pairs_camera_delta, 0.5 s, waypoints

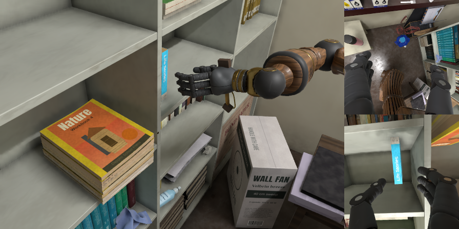R 52 -111 869, -80 -15 58, -57 49 -66, 71, tips 0 -45 145, 23 44 146, 0 44 146, -23 44 147. L 372 396 114, -44 68 58, -55 -72 43, 126, tips 0 76 145, 23 -74 147, 0 -74 147, -23 -74 147. Camera 861, 3 -79 -61

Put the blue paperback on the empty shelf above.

R: position x=+4 y=+2 z=-2 rotation rx=+0.0 ry=+0.2 rz=+0.2 grip=+1 thumb thumb_x=+0 thumb_y=-1 thumb_z=+0 index index_x=+0 index_y=+1 index_z=+1 middle middle_x=+0 middle_y=+1 middle_z=+1 ring ring_x=+0 ring_y=+1 ring_z=+0 | L: position x=-1 y=+0 z=+1 rotation rx=+0.0 ry=+0.0 rz=+0.0
